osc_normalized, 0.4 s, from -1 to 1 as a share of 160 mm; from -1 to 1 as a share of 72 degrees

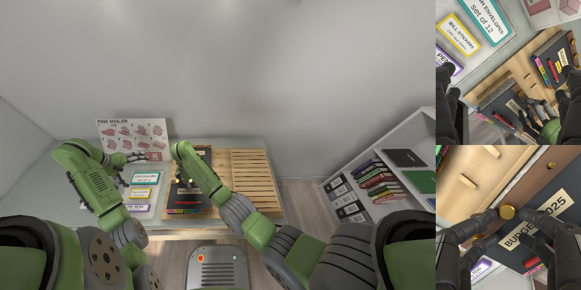R 444 157 121, -7 8 -99, -73 -68 0, 26, tips 19 -21 147, 18 21 146, -18 21 146, -18 -21 146. L 455 384 244, 30 -21 -93, 75 -54 37, 126, tips 18 74 147, 18 -74 147, -18 -74 147, -18 74 147. Base. Camera 110 1 840, 63 -1 -77, -1 -100 0

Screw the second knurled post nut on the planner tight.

[0.002, 0.003, -0.018, -0.002, -0.001, 0.016, 0.97, 0.000, 0.010, -0.006, 0.000, -0.032, -0.001, 0.000, -0.035, 0.000, 0.000, 0.035, 0.000, 0.000, 0.000, 0.000, 0.000, 0.000, 0.000, -1.00, 0.000, 0.000, 0.000, 0.000, 0.000, 0.000, 0.000, 0.000, 0.000, 0.000, 0.000, 0.000, 0.000, 0.000, 0.000]
